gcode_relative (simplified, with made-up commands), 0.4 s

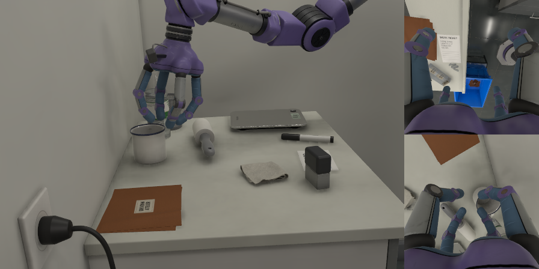R 693 -618 121, 21 -12 -97, -49 -87 0, 52, tips 0 -38 178, 34 0 177, 0 34 177, -34 0 177. L 737 258 187, 0 0 -100, 0 -100 0, 195, tips 0 110 179, 110 0 179, 0 -110 179, -110 0 179. Camera 1394 99 408, -72 -62 -32, -64 77 -6

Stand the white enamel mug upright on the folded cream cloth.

T1 G91 G1 X-24.2 Y-21.3 Z-1.2 A0.2 B0.4 C-2.1 S59.5
